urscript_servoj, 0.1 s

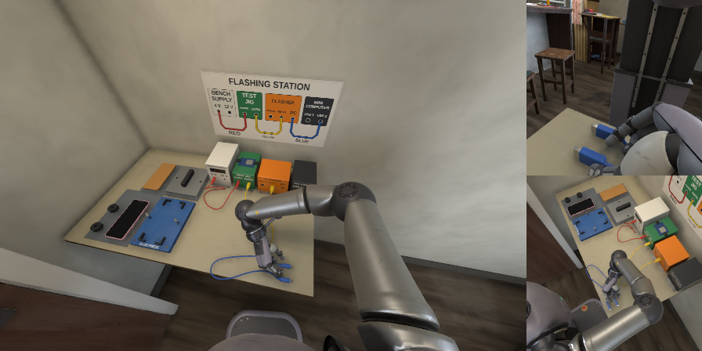R joints 88 9 60 92 125 99 97, 294 -45 27, -7 -66 -75, -99 10 0, 14, tips 12 21 104, 13 58 105, 5 36 63, -8 34 55. Torso joints 803. Base. Camera 130 3 624, 67 4 -75, 5 -100 0
servoj([1.5350, 0.1504, 1.0435, 1.5979, 2.1736, 1.7212, 1.6882])
rq_move(212)
set_thumb([0.012, 0.021, 0.104])
set_index([0.013, 0.058, 0.105])
set_middle([0.005, 0.036, 0.063])
set_ring([-0.008, 0.034, 0.055])
set_torso([0.803])
set_base([0.000, 0.000, 0.0000])

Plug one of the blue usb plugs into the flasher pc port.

servoj([1.5157, 0.1621, 1.0215, 1.5952, 2.1488, 1.7028, 1.6725])
rq_move(213)
set_thumb([0.013, 0.021, 0.104])
set_index([0.012, 0.057, 0.105])
set_ring([-0.008, 0.034, 0.054])
set_base([0.000, 0.000, -0.0002])
